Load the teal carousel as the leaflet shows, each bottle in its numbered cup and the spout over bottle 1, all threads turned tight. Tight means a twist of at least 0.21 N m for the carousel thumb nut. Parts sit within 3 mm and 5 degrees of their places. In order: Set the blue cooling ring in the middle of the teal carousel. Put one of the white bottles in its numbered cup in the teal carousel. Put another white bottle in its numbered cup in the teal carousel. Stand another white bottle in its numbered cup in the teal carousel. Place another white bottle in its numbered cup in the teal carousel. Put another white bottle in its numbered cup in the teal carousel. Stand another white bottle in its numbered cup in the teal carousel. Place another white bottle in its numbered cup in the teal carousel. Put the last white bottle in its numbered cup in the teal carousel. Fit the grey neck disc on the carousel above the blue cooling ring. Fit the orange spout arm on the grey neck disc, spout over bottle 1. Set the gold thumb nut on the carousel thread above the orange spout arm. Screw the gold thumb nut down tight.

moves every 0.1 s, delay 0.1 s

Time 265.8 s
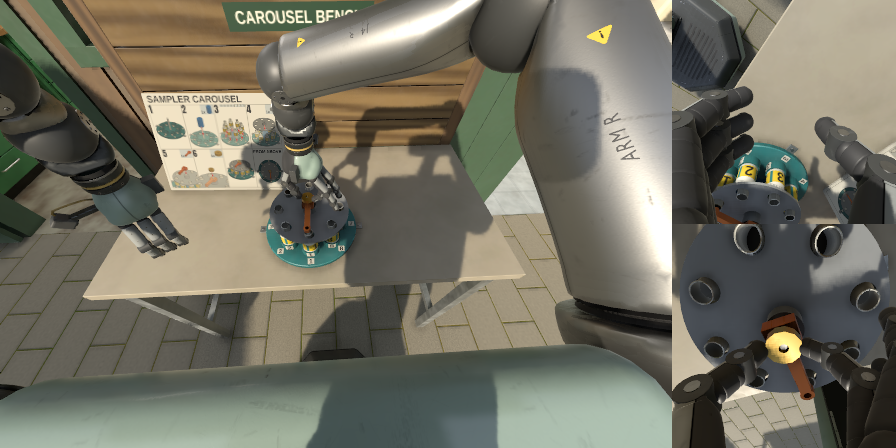C555 R480612349500600499595499469025t500477644i523580644m500520646r477582643e543514314 L410601313500600500441500580052t500536645i523466647m500466646r477466646e365519257

R502499500500554500500
R503498500500554500500e500505502
R503499499500553500500t500515495m500476490r500498501e499500500
R503499499500553500500e498499499
R502499499500554500500e498499499
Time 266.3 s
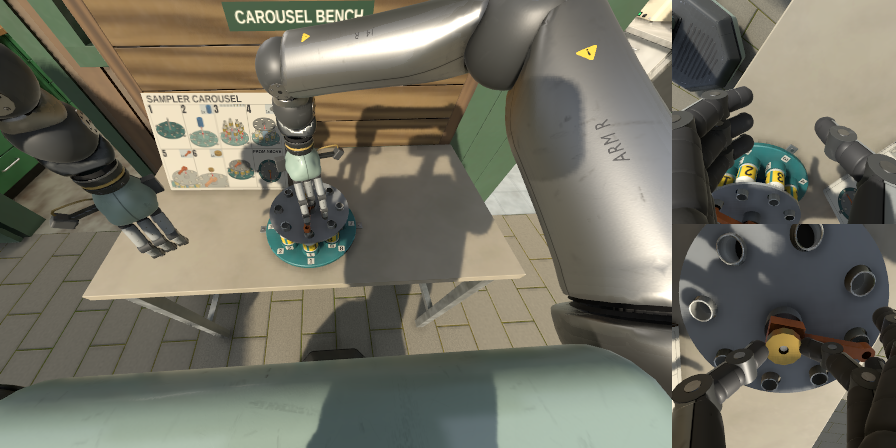C555 R480612350500600500526500403024t500478644i523577645m500520646r477579644e545519316 L410601313500600500441500580052t500536645i523466647m500466646r477466646e365519257

R502498499500553500500e498501500
R502499499500552500500t500514495e498501500
R502499499500552500500e498501500
R502498498500552500500e497501500
R502499499499553500500e498501500
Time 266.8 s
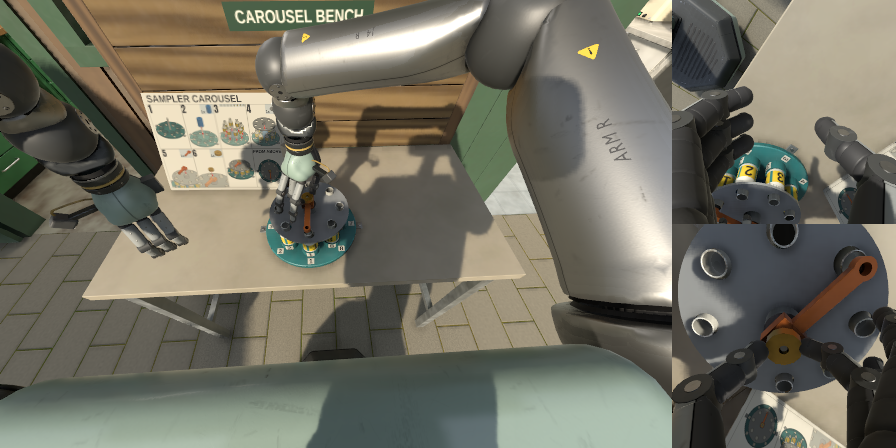C555 R480612350500600500432500427024t500478644i523577645m500520646r477577645e545518316 L410600313500600500441500580052t500536645i523466647m500466646r477466646e365519257

R502499499499553500500e498503501
R502499498500552500500e498500500
R502499498500553500500e499501500
R502498498500554500500e498501500
R502498498500553500500e498499499
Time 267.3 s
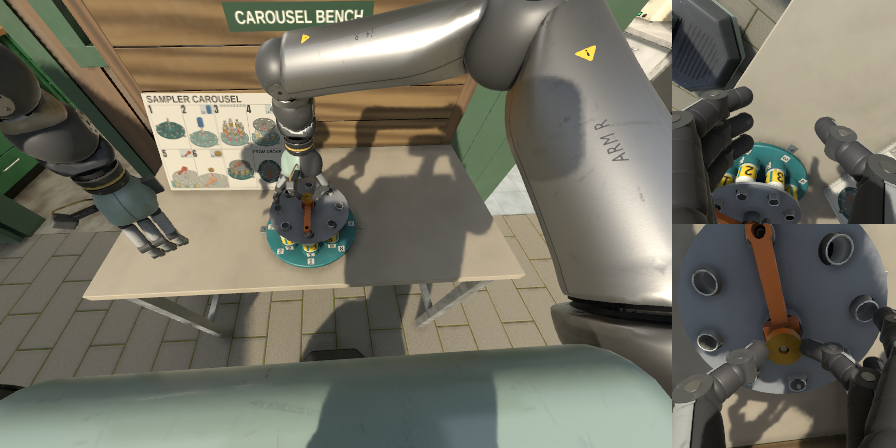C555 R480612350500600500402500518024t500478644i523577645m500520646r477577645e545519316 L410601313500600500441500580052t500536645i523466647m500466646r477466646e365519257

R502499498500552500500e498501500
R502499498500552500500t500510497m500482494
R502499498500554501500t500504499m500494498e500505502
R502499498500550501500t500499500m500500499
R501499498500531500500m500501500
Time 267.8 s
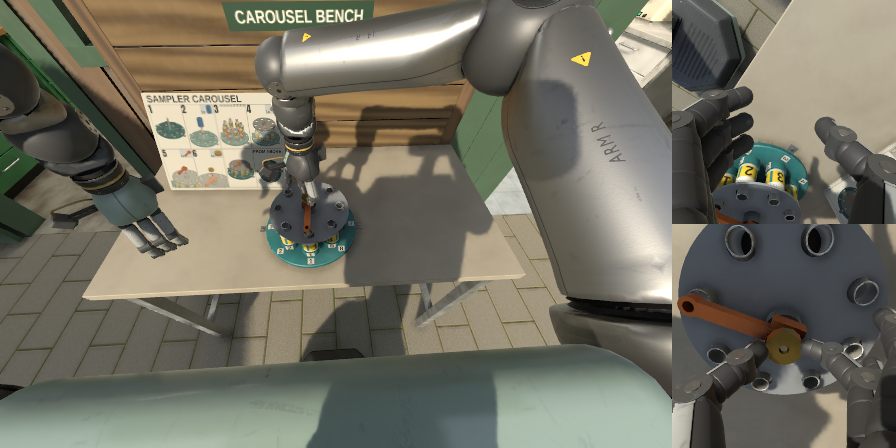C555 R481612350500600500462500593025t500478644i523577645m500521647r477577645e545520317 L410600313500600500441500580052t500536645i523466647m500466646r477466646e365519257

R500499499500511500500t500499500
Rt500499500
R501499499t500496500i500502499m500502500r500502499
Rt500496500m500504500
Rt500497500m500503500
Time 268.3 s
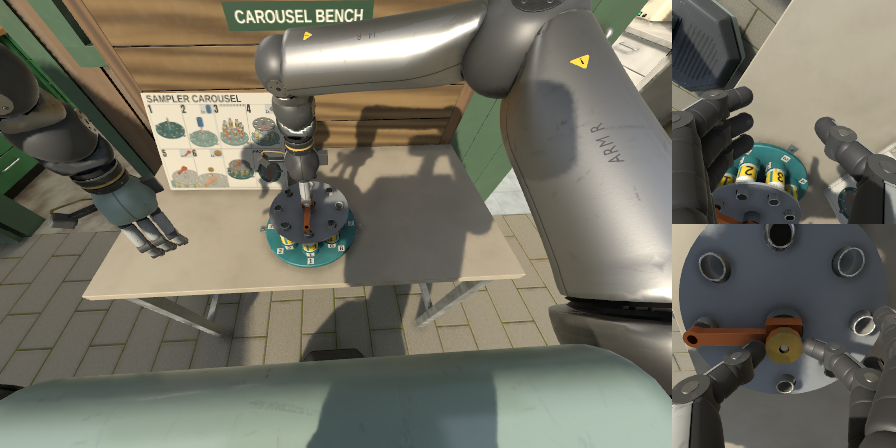C555 R480612350500600500489500599031t500475645i523578644m500523647r477578645e546521318 L410600313500600500441500580052t500536645i523466647m500466646r477466646e365519257

R501499499500495500500t500499500i500510495r500511494
R501499499500482500500i500516491r500514492e496494497
R501499499500468500500r500514492
R501499498500456500500i500511492r500511493
R502499498500449500500t500499500i500509494r500509493e494487493
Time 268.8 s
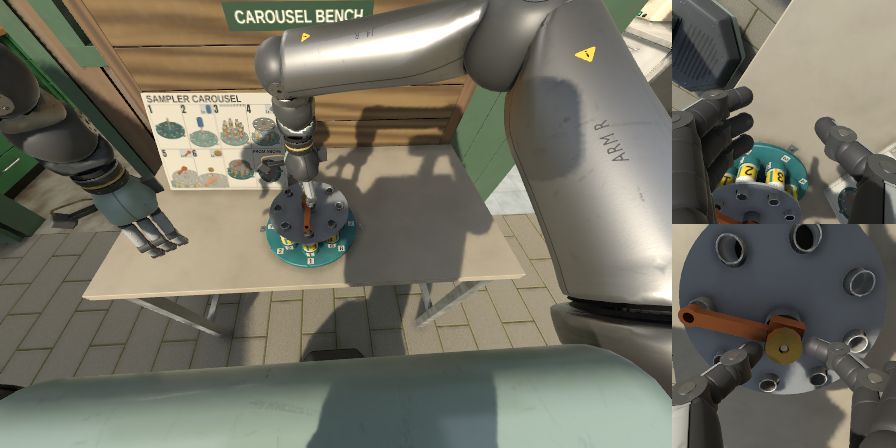C555 R480612350500600500456500590035t500473645i523593636m500526647r477593636e545519316 L410600313500600500441500580052t500536645i523466647m500466646r477466646e365519257

R502499498500446500500i500507495r500507494
R501499499501446500500i500505496r500505496
R501500499500446500500e492487492
R501500499500447500500r500501499
R501499499500447500500
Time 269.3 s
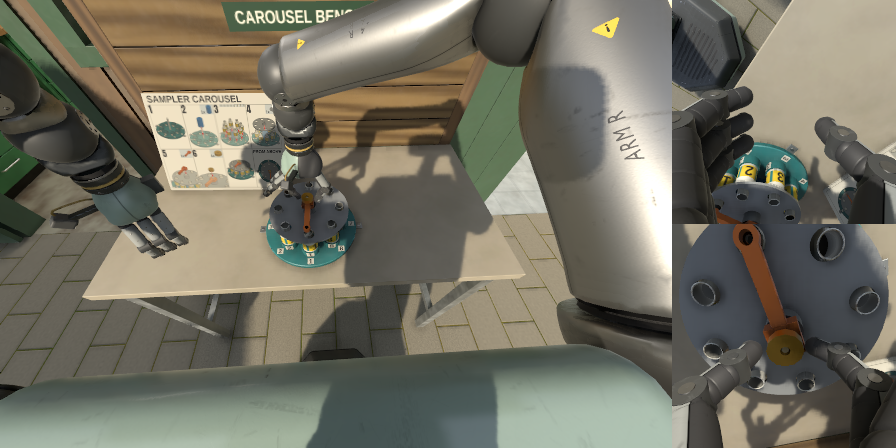C555 R481612350500600500401500510035t500472645i523602630m500526647r477602629e542512312 L410601313500600500441500580052t500536645i523466647m500466646r477466646e365519257

R501499499500446500500e491488490
R502499499500447500500
R501499498501448500500e496497497
R501499499501447501500e500502501
R502499500500446500500e500503501
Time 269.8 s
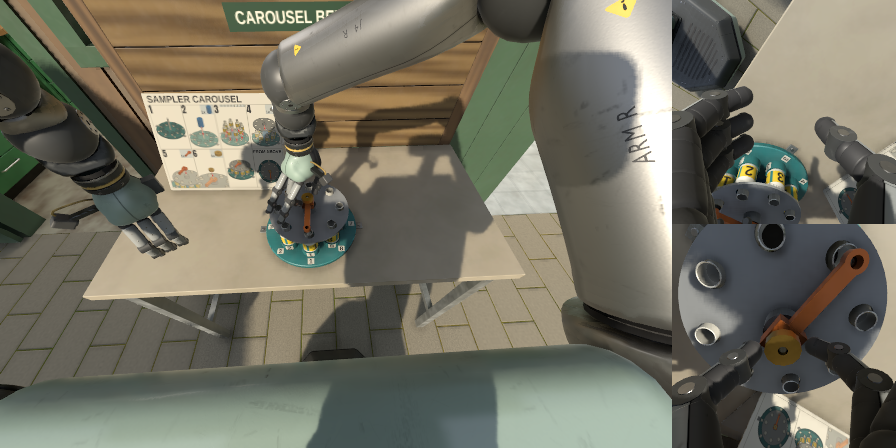C555 R480612349500600500439500421036t500472645i523602629m500526647r477602629e539506308 L410601313500600500441500580052t500536645i523466647m500466646r477466646e365519257

R501499499500446500500e498502501
R500499498500447500500e497501500
R501499499500446500500e497501500
R501499499501446500500e498501500
R501499499501447500500e498502501
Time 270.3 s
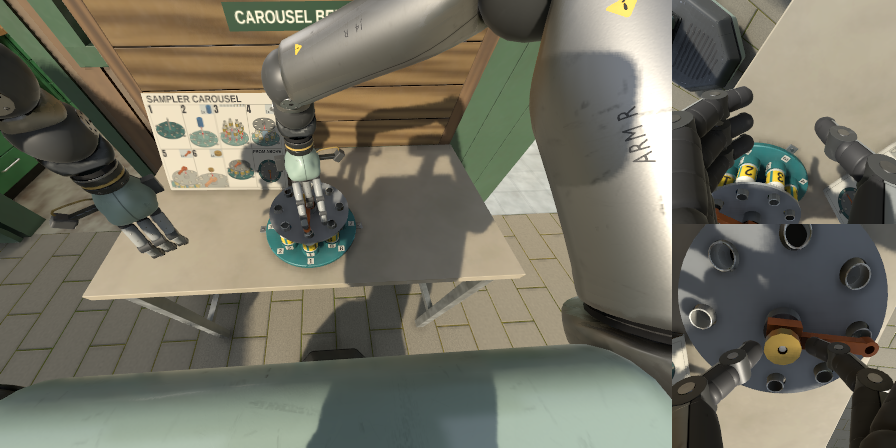C555 R480612350500600500535500406036t500472645i523602629m500526647r477602629e539506308 L410601313500600500441500580052t500536645i523466647m500466646r477466646e365519257

R502499499500446500500e498501500
R502499499500446500500e497501500
R501499499500447500500e498502501
R501500499500446500500e499503502
R501500499501446500500e499503501
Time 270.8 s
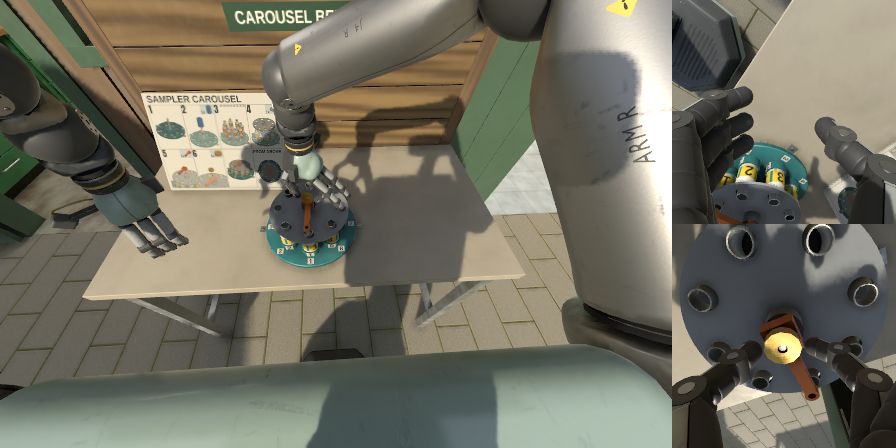C555 R480612350500600500598500481036t500472645i523602629m500526647r477602629e539506308 L410601313500600500441500580052t500536645i523466647m500466646r477466646e365519257

R501499499501447500500e499501500
R501498499500446500500t500502500m500497500e498501500
R501499499500447500500t500504500m500495500e498502501
R501500499500453500500t500504500m500495500
R501499499500467500500t500504500m500496500
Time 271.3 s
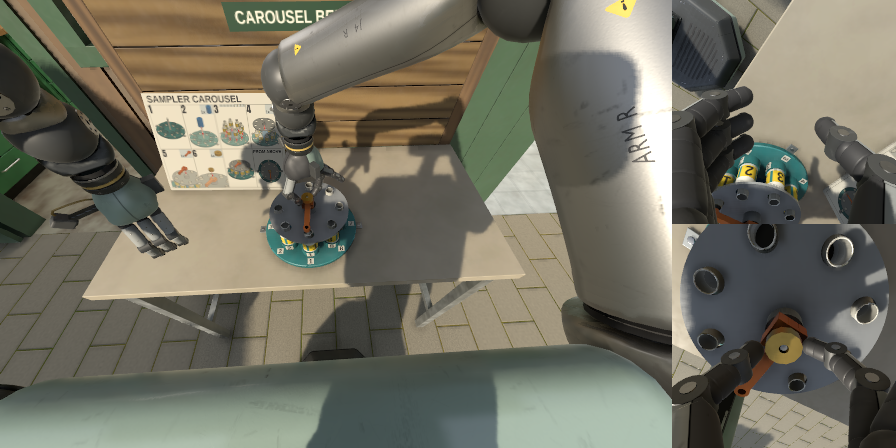C555 R480612350500600500569500573030t500474645i523602629m500523647r477602629e539506308 L410601313500600500441500580052t500536645i523466647m500466646r477466646e365519257

R501499498500483500500t500504501
R501499498t500506498i500498501m500489496r500499501
R501499498500506501500t500514495i500494505m500475490r500495504
R501499499500520501500t500517493i500494505m500470486r500494505
R501499499500532500500t500515494i500494505m500473488r500494505
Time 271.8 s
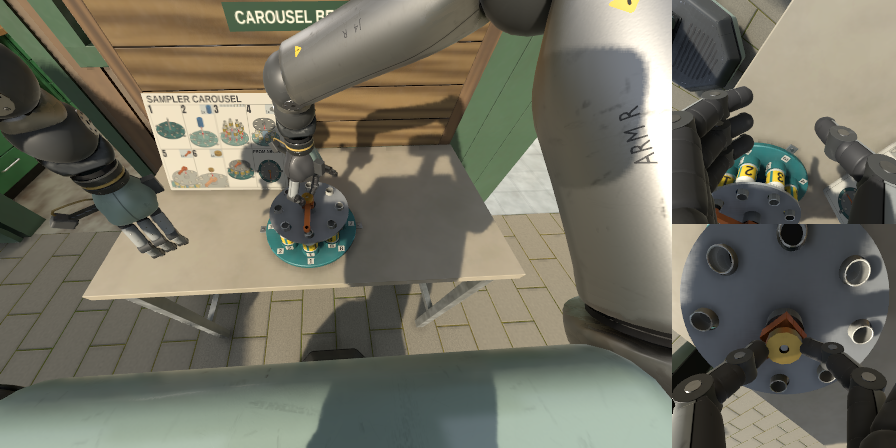C555 R481612350500600500557500582024t500478644i523599632m500520647r477600631e538505307 L410601313500600500441500580052t500536645i523466647m500466646r477466646e365519257

R501499499500542500500t500515495i500494505m500475490r500494505
R501499499500549500500t500514495i500493505m500476490r500493505
R501499499500551500500t500513495i500493504m500477491r500493504
R501499499500550500500t500512496i500493504m500478492r500493504
R501499499500551500500i500493504m500479492r500493504
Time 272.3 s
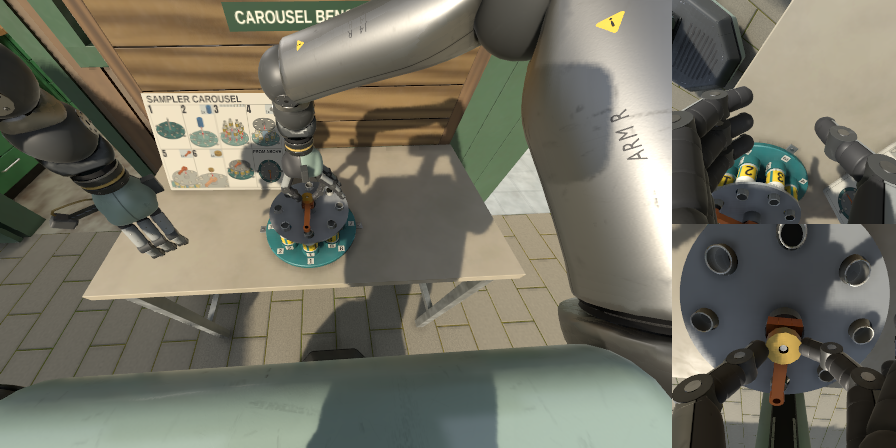C555 R480612350500600500599500511024t500478644i523589639m500520646r477589639e541510311 L410601313500600500441500580052t500536645i523466647m500466646r477466646e365519257

R501499499500549500500i500493504r500493504
R502499499500550500500t500512496i500493504m500480492r500493504e503511506
R502499499500550501500t500511496i500494503r500493503
R502499499500550500500m500481493
R502499499500552500500e499509504
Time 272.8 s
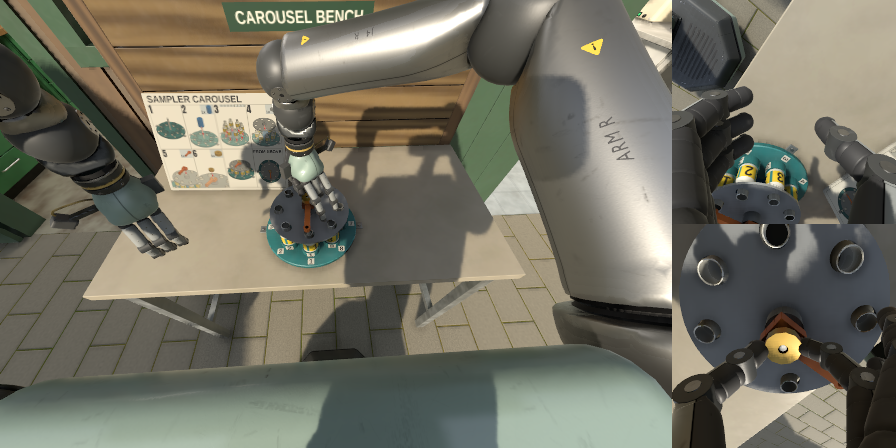C555 R481613349500600500568500426024t500477645i523579645m500519646r477579644e545517316 L410601313500600500441500580052t500536645i523466647m500466646r477466646e365519257

R502499499500552500500e498502500
R502499499500550500500e498501500
R502499499500551500500e497499499
R502499499500550500500
R502499499500550500500e498501500
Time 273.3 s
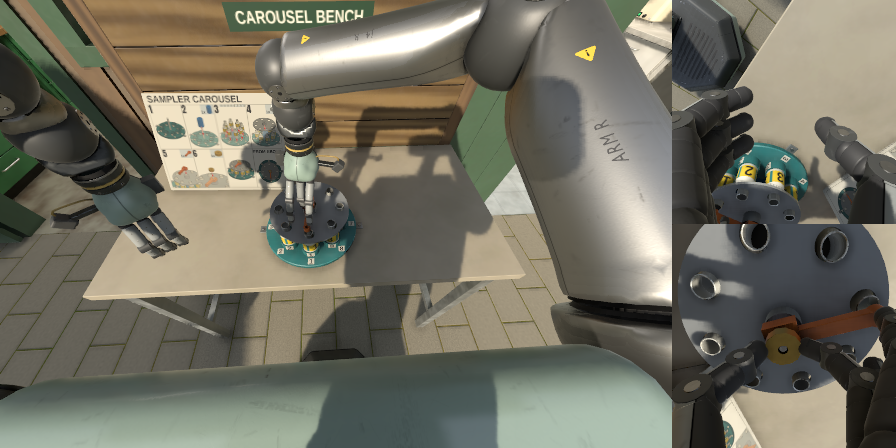C555 R480612349500600500478500403024t500477644i523578645m500519647r477577645e545519316 L410601313500600500441500580052t500536645i523466647m500466646r477466646e365519257

R503499499500551501500e498500500
R503499499500550500500e498499499
R502499499499550500500e497500499
R502499498500550500500e498501500
R502499498500550500500e498499499
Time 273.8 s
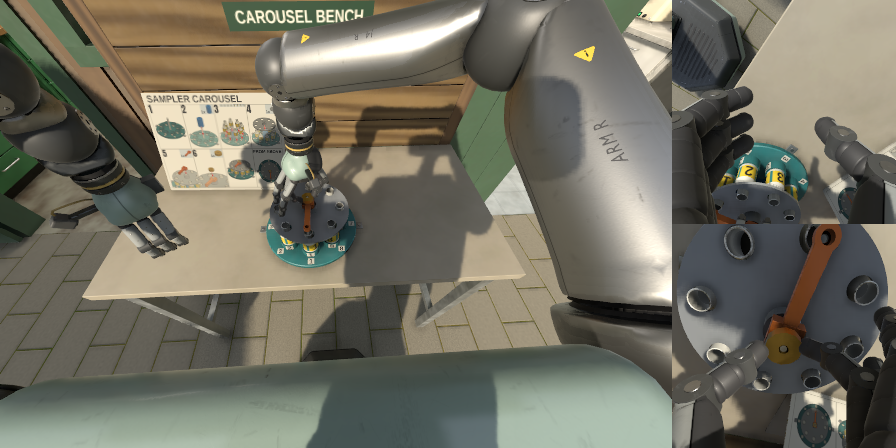C555 R480612350500600500407500463024t500478644i523578645m500520647r477577645e545519316 L410601313500600500441500580052t500536645i523466647m500466646r477466646e365519257

R502499498500549500500
R502499498500551500500m500481493e498501500
R502499498500552500500e499500500
R502499498500551500500e498499499
R502499498499550501500e499501500
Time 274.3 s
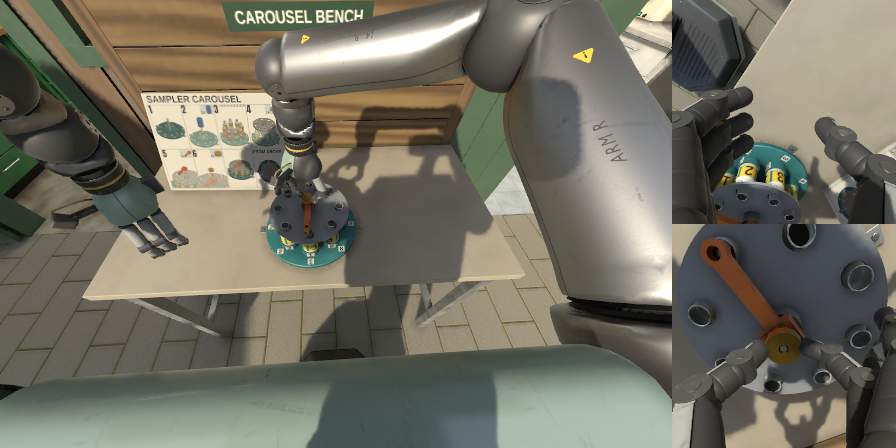C555 R480613350500600500416500555024t500478644i523578645m500520647r477577645e545519316 L410601313500600500441500580052t500536645i523466647m500466646r477466646e365519257

R502499498500550500500e498502500
R502499498500551500500
R501499498500542500500e500508503
R501499498499522500500
R501499498500506500500
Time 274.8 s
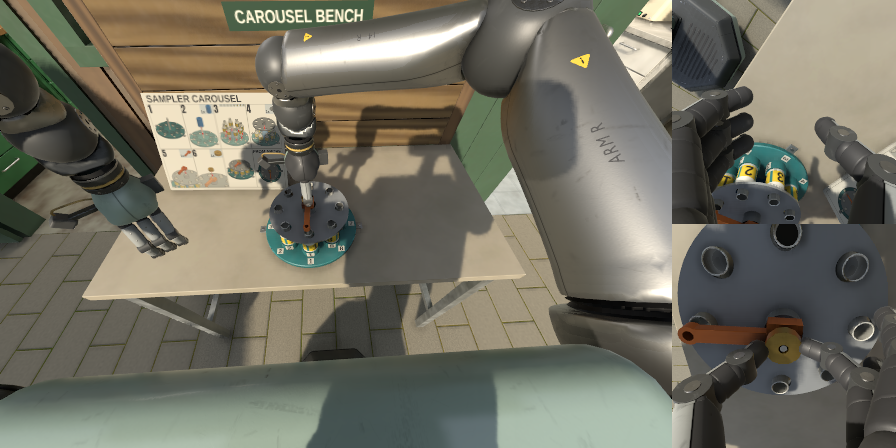C555 R480612350500600500486500599024t500478644i523578645m500520647r477577645e545521317 L410600313500600500441500580052t500536645i523466647m500466646r477466646e365519257

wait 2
Rt500506498m500489496
Rt500501500m500498500
R501499498500499500500t500499500m500501500
R501499499500497500500
R501499499500491500500t500499500
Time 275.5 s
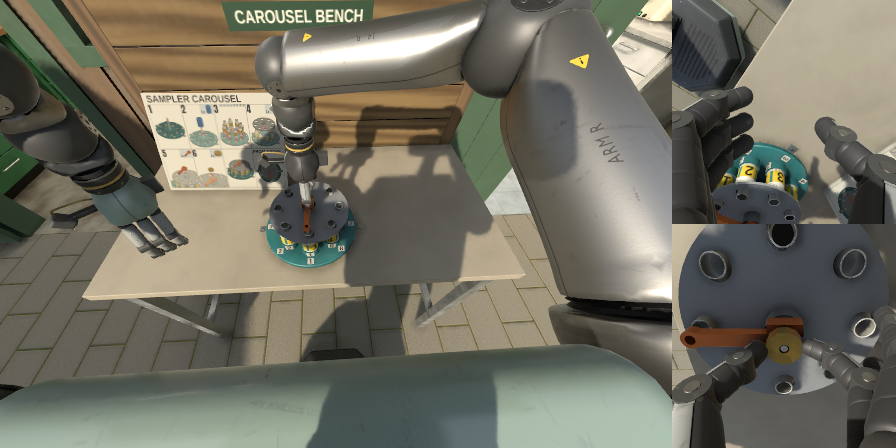C555 R480612349500600500487500599027t500477645i523578645m500522647r477577645e545521317 L410600313500600500441500580052t500536645i523466647m500466646r477466646e365519257

R501499499500483500500t500499500m500500499
R501499499500469500500t500495500i500503499m500504500r500503499
R501499498500457500500e496490495
R501499498500451500500m500503500
R501499499500450500500t500499500i500509494r500510495e494487493
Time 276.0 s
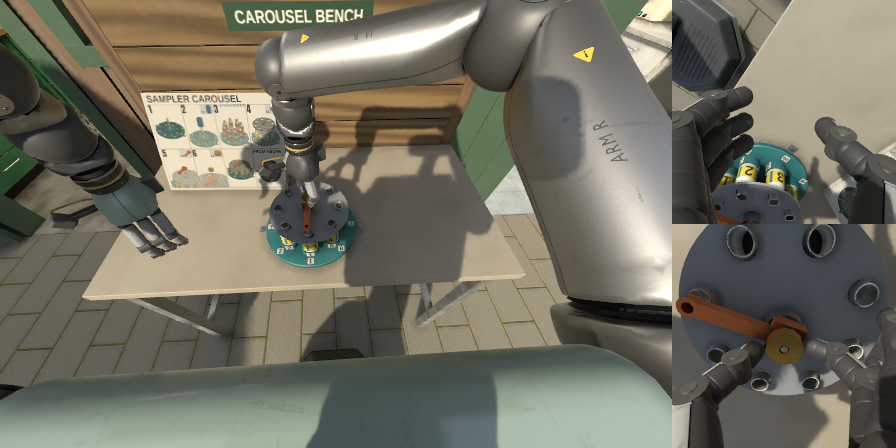C555 R480612349501600500444500583034t500473645i523581644m500525647r477579644e544518316 L410600313500600500441500580052t500536645i523466647m500466646r477466646e365519257

R501499499500450501500t500501500i500513492r500516491
R502499499500450500500t500501500i500516490r500516490
R502500499501450500500i500513491r500512491e492488492
R501499499501450500500t500501500i500509492m500497499r500509493
R501499498500450500500t500504500m500494499
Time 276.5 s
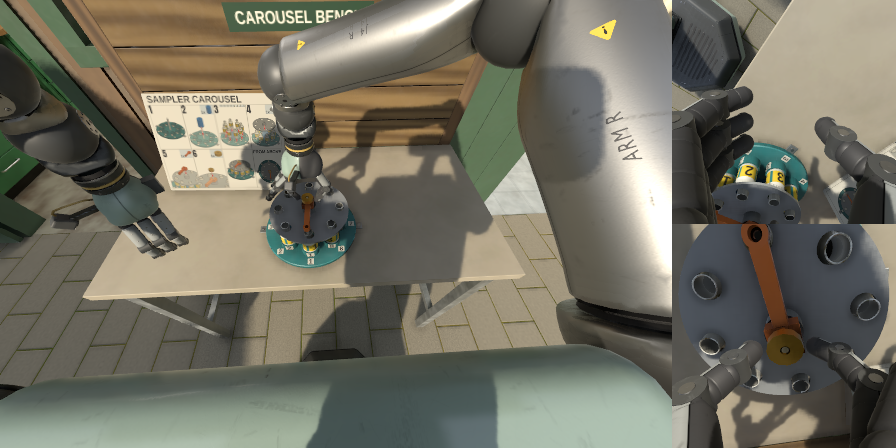C555 R481613350500600500400500503036t500472645i523598634m500526647r477597634e542511312 L410601313500600500441500580052t500536645i523466647m500466646r477466646e365519257

R501499499500453500500t500508500m500491500
R501499499500466500500t500510500m500496500e492492493
R501499499500480500500t500499500m500499500
R501499499500492500500t500509497i500503498m500483494r500498502
R501499499500499501500t500517492i500499501m500470486r500495504
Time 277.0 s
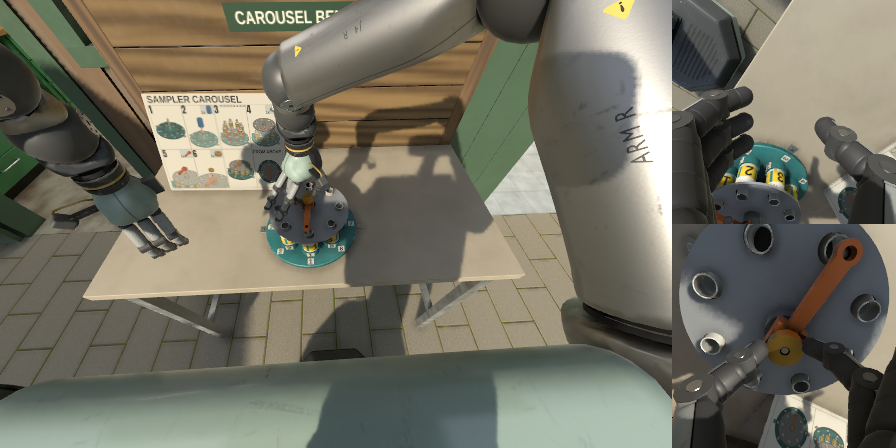C555 R481613350501600500423500436027t500477645i523598633m500522647r477602629e538506308 L410601313500600500441500580052t500536645i523466647m500466646r477466646e365519257

R501499499500506501500t500513495i500495504m500480492r500494505
R501499499500513500500t500511496i500493506m500482493r500494505
R501499499500524500500i500493505r500494505
R501499499500533500500i500495504r500494505
R501499500500537500500i500497502r500494504e502510506
